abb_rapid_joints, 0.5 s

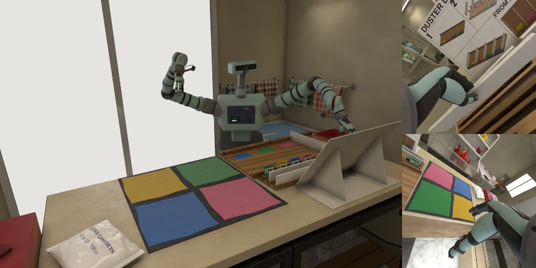R joints 106 85 -43 92 -138 135 164, 441 -332 348, 0 0 -100, 100 0 0, 81, tips 13 -10 103, 18 89 104, 3 90 105. L joints -40 138 26 76 122 -51 59, 542 526 101, 0 0 -100, -83 -56 0, 4, tips 12 -29 105, 18 -45 106, 3 -46 106. Torso joints 266. Base. Camera 1919 14 589, -94 -15 -31, -15 99 -5
T_ROB_R: MoveAbsJ [106.5,84.9,-43.4,92.0,-138.1,135.0,163.7], vmax, fine, tool0;
T_ROB_R: g_MoveTo 80.6;
T_ROB_R: Set_thumb [12.6,-10.4,103.3];
T_ROB_R: Set_index [17.8,89.0,104.3];
T_ROB_R: Set_middle [3.4,89.6,105.3];
T_ROB_L: MoveAbsJ [-40.3,138.1,25.9,75.8,121.8,-50.7,58.9], vmax, fine, tool0;
T_ROB_L: g_MoveTo 4.1;
T_ROB_L: Set_thumb [12.5,-28.8,104.6];
T_ROB_L: Set_index [18.2,-45.0,106.0];
T_ROB_L: Set_middle [3.5,-46.1,105.8];
Set_torso [265.5];
Set_base [0.0,0.0,0.0];

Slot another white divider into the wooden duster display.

T_ROB_L: MoveAbsJ [-35.3,136.5,25.3,77.3,122.5,-55.1,59.1], vmax, fine, tool0;
T_ROB_L: g_MoveTo 0.0;
T_ROB_L: Set_thumb [14.5,-36.8,102.6];
T_ROB_L: Set_index [17.5,-39.1,104.0];
T_ROB_L: Set_middle [3.1,-43.1,103.9];
Set_base [0.1,-0.1,0.0];
